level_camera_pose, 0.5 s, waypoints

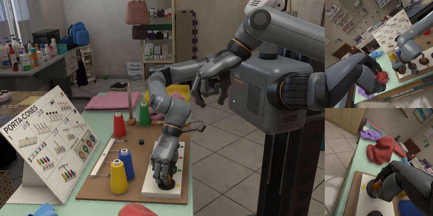R -1 564 802, -2 100 -1, -50 -2 -86, 21, tips 17 27 123, 25 63 125, 6 66 124, -14 42 57. L 124 282 750, 0 100 0, 100 0 8, 34, tips 17 -21 124, 26 -72 124, 6 -73 125, -13 -40 66. Camera 623, -1 37 93, 100 3 0
R500641451498600499450498414021t500500500i500500500m500500500r500500500 L531571437500600500600500508034t500500500i500500500m500500500r500500500

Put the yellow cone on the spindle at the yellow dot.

R492629451498600500440499420057t500484500i502520500m500518500r500498507 L531571437500600500600500507034
